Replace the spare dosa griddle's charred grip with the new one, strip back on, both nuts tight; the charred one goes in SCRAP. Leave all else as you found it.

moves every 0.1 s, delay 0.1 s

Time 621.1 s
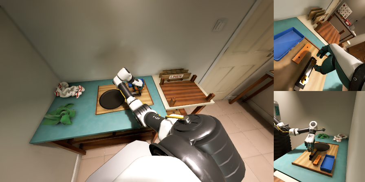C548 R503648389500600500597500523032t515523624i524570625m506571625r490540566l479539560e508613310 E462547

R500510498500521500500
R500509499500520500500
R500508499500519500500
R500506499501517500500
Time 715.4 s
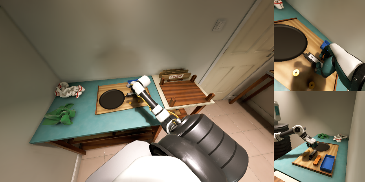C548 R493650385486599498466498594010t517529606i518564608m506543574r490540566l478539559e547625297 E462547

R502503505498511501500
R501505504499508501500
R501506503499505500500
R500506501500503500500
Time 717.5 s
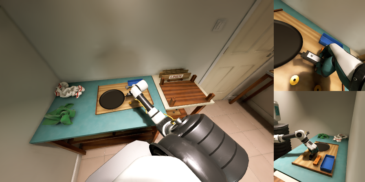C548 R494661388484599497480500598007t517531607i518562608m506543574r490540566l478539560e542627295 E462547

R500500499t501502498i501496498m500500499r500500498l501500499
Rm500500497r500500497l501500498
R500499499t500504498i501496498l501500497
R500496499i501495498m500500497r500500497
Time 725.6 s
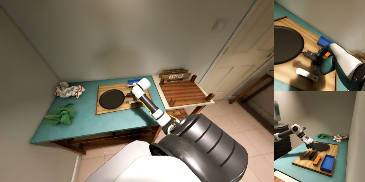C548 R495650381483598499480497598032t515525624i523571625m506572625r490541565l479539558e549626292 E462547

R498498508501501500500m500502501r500500502
R498499508l500500501
R498498508501501501500i500501500
R499498508
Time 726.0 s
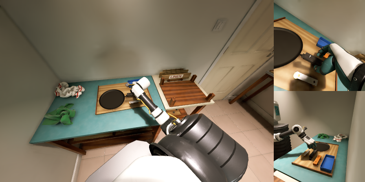C548 R494649385482598500481496598038t515520624i524573626m506574626r490540566l479539560e547626294 E462547

R499500507501500500500
R499501505501500500500
R499503503
R499502501
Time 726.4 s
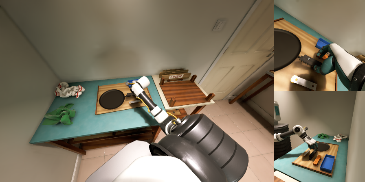C548 R494650387482598501481496598038t515520624i524574626m506574626r490540566l479539560e547625295 E462547

R499501500
hold
hold
hold
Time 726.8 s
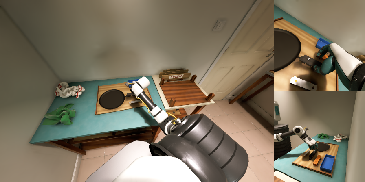C548 R494651388482598501481495598038t515520624i524574626m506574626r490540566l479539560e546626295 E462547

R500504499
R500510499
R500516499
R499517499
R500516499
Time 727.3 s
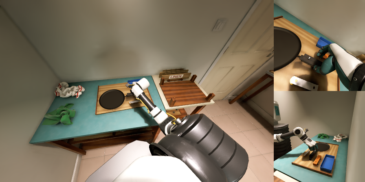C548 R494655388482598501481495598038t515520624i524574626m506574626r490540566l479539560e546626294 E462547

R500512499
R500506499
hold
hold
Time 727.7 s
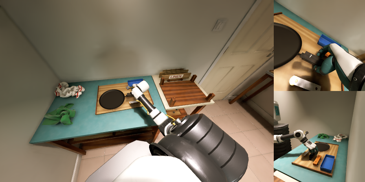C548 R494660388482598501481495598038t515520624i524574626m506574626r490540566l479539560e545627293 E462547

Rt500504501i500494500m500494500
hold
Rt500505500i500494500m500494500
Rt500506500i500495500m500495500
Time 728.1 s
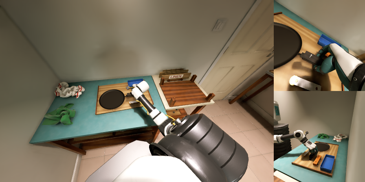C548 R494660388482598501481495598031t515523625i524569626m506569626r490540566l479539560e545627293 E462547

Rt500506499i500497499m500497499r500500499l500500499
Rt501514496i499494498m500494497r500500497l500500498
Rt502522493i499490497m500491496l501500497
Rt502522493m500490496r500500497
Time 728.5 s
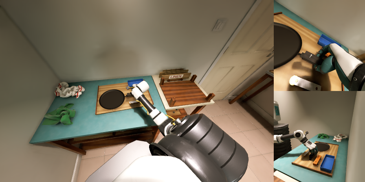C548 R494660388482598501481495598027t515525624i524567625m506567625r490540564l479539558e545627293 E462547

R499497499t502522494i499489497m499489496r500500497l501501497
R499492499m499489496r500500497
R499485499r500500497l500500498
R500480499r500500497l500500498
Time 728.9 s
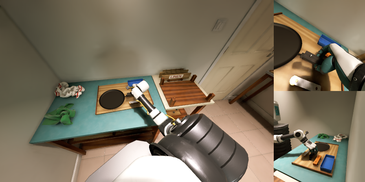C548 R494658388482598501481495598027t515526624i524567625m506567625r490540561l479540555e545627293 E462547

R500478499
R500480499r500501497l500501498
R499483499
R499488499
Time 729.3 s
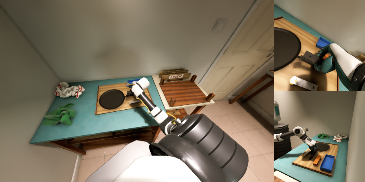C548 R494652388482598501481495598027t515526624i524567625m506567625r490541558l479540553e546626295 E462547

Rr500501499l500501499
hold
hold
R500496504501500500500r499501499l500501499
R501494510502500499500
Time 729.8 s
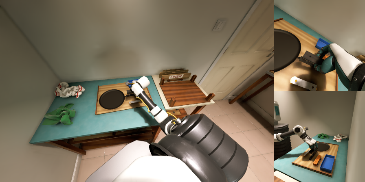C548 R494650388482598501481495598027t515526624i524567625m506567625r490542557l478541552e546625296 E462547

R502494521503500498500
R503497531503501496500
R504498542504501495500
R504498549505501495500
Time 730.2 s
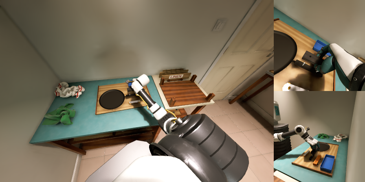C548 R495649397485599504482493598027t515526624i524567625m506567625r489542556l478542551e541622303 E462547

R505498552506500494500
R505498552506500494500
R505498549506500494500
R505500545506501495500
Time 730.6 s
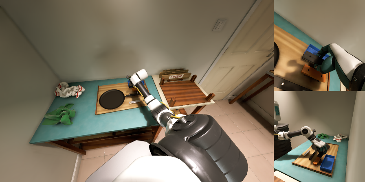C548 R498649415491599510481489597027t515526624i524567625m506567625r489542556l478542551e534617311 E462547

R504507533
R502516520503500498500
R501522508
R500522502
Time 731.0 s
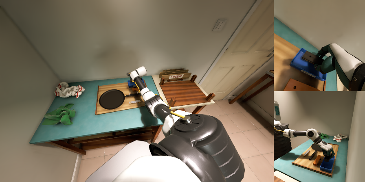C548 R500654429496599515481485597027t515526624i524567625m506567625r489542556l478542551e524607320 E462547

R500519499
R500515498t501516496i499491498m500492497
R500508498t500506499i500497499m500497499
Rt500499500i500501500m500501500
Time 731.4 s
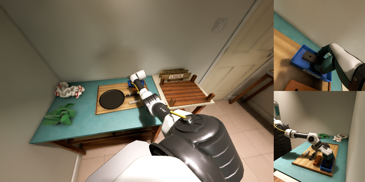C548 R500661430496599515480484597027t515525624i524567625m506567625r489542556l478542551e522606321 E462547

R499498498t500497500i500504500m500503500
Rt500497500i500504500m500504500
hold
Rr500499502l500499501
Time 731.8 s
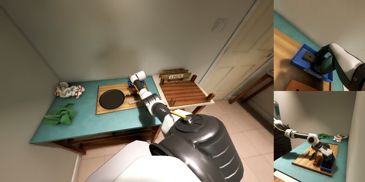C548 R499662430496599516480484597034t515522625i524571625m506571625r489542556l478542551e522606321 E462547

Rr501497503l501498505
Rr500499506l500499503
Rr500499504l501498505
Rr500500503l501499504
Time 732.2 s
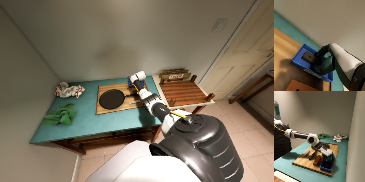C548 R500662430496599516480484597035t515521625i524572625m506572625r490540559l478540554e522606321 E462547

Rr500500502
Rr500500502
Rr500500502l500500502
Rr500500502
Rr500500502
R501497498
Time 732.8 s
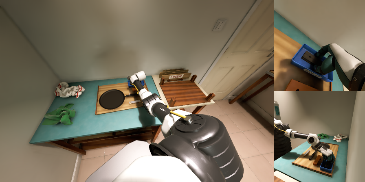C548 R499662430496599516480484597035t515521625i524572625m506572625r490540565l478539560e522606321 E462547

hold
hold
hold
R500490498
R500482498t500499500i499502500m500502500
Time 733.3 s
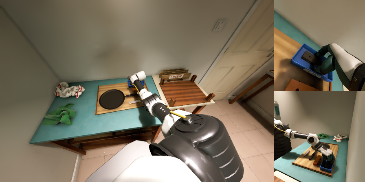C548 R500662430497599516480484597035t515521625i524572625m506572625r490540566l479539560e522607321 E462547

R501477495
R503479489500500501500
R506486479499500503500
R509492469498500505500
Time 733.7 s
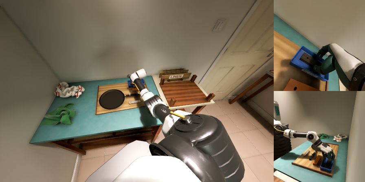C548 R500654428496599516481484597038t515521625i523574625m506574625r490540566l479539560e528611317 E462547

R512497460497499507500
R513498456497499508500
R512499459497499507500
R508500467498500506500
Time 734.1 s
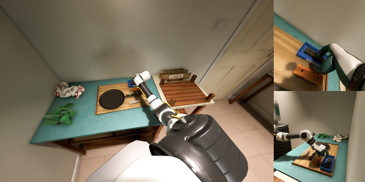C548 R504654415488598513481485597038t515520625i523574625m506574625r490540566l479539560e541618309 E462547

R505503480
R502507490499500502500
R500505497
hold
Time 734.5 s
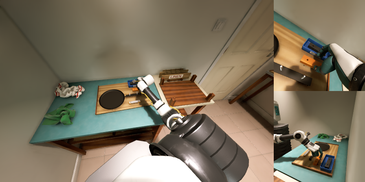C548 R506655406483598512482485597038t515520625i523574625m506574625r490540566l479539560e550620303 E462547

R499499499
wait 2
R500498499
R500499499
R500503500
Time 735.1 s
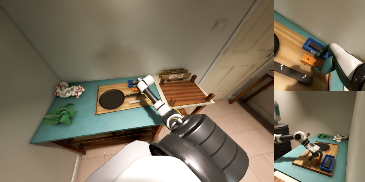C548 R506656406483598511482486597038t515520625i523574625m506574625r490540566l479539560e550620303 E462547

R499507500
R499512500
R499515500
R500514499
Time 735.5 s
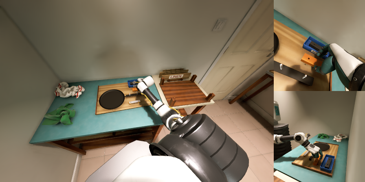C548 R506660407483598511482486597038t515520625i523574625m506574625r490540566l479539560e548621303 E462547

R500510499
R500505499
hold
hold
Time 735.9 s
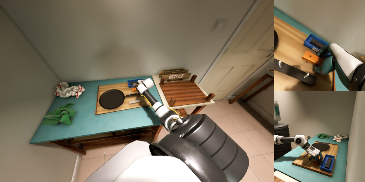C548 R506664407483598511482486597038t515520625i523574625m506574625r490540566l479539560e547622302 E462547

Rt500506500i500495500m500495500
hold
Rt500506500i500495500m500495500
Rt500501500i500495500m500495500
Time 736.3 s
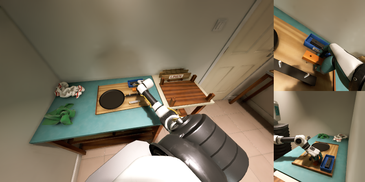C548 R506664407483598511482486597030t515524625i523569626m506569626r490540566l479539560e547622302 E462547

Rt501508498i500497499m500496499l500500499
Rt501516495i499494498m500493497r500500497l500500497
R500497498t502524492i499491497m499491496l501500497
R500490498t502522493r500500497
R500482499t502521494i499489498r500500497l501501498
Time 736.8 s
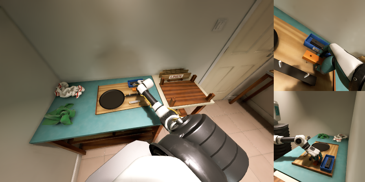C548 R506663406483598511482486597027t515527624i523569625m506569625r490540563l479539557e547622302 E462547

R499472499m500490496l501501498
R499467499r500500497l500500498
R499469499r500500497l500500498
R500476499
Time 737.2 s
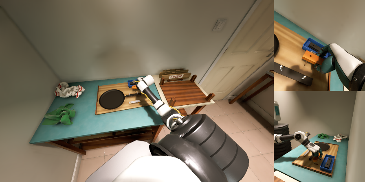C548 R506654407483598511482486597027t515526624i523568626m506568625r490540560l479540555e549620303 E462547

R500487498i499490497r500501497l500501498
R500493499
hold
Rr500501499l500501498
